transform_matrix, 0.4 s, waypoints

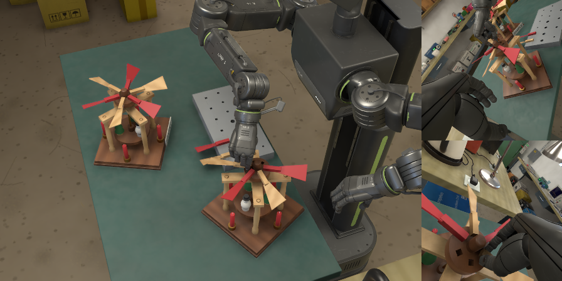R 400 206 219, 0 3 -100, 51 86 3, 1, tips 14 28 104, 14 46 106, 5 38 52, -9 36 47, -19 35 42. L 235 422 263, 0 0 -100, -82 58 0, 36, tips 12 -15 104, 18 -63 105, 3 -64 105, -10 -64 102, -23 -66 92. Base. Camera 739 935 1233, -21 -62 -75, -94 33 -1
right matrix: -0.863 0.505 0.004 0.400 0.505 0.862 0.032 0.206 0.013 0.030 -0.999 0.219; gripper: 0.001; thumb: 0.014 0.028 0.104; index: 0.014 0.046 0.106; middle: 0.005 0.038 0.052; ring: -0.009 0.036 0.047; little: -0.019 0.035 0.042
left matrix: -0.578 -0.816 0.001 0.235 -0.816 0.578 -0.001 0.422 0.000 -0.001 -1.000 0.263; gripper: 0.036; thumb: 0.012 -0.015 0.104; index: 0.018 -0.063 0.105; middle: 0.003 -0.064 0.105; ring: -0.010 -0.064 0.102; little: -0.023 -0.066 0.092
base: 0.000 0.000 0.000

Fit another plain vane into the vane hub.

right matrix: -0.982 0.189 -0.008 0.402 0.189 0.981 0.037 0.214 0.015 0.035 -0.999 0.216; gripper: 0.000; thumb: 0.017 0.045 0.098; index: 0.017 0.029 0.098
left matrix: -0.578 -0.816 0.001 0.236 -0.816 0.578 -0.001 0.423 0.001 -0.001 -1.000 0.262; ring: -0.010 -0.065 0.102
